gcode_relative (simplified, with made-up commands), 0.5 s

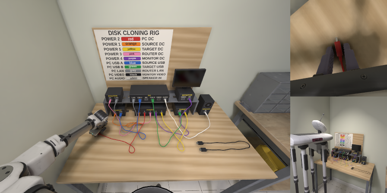R 632 406 15, 11 40 -91, 97 -24 2, 23. Base. Camera 255 13 669, 78 13 -61, 16 -99 0

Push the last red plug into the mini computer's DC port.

G91 G1 X-0.2 Y0.3 Z0.2 A0.2 B0.0 C0.1 S0.0
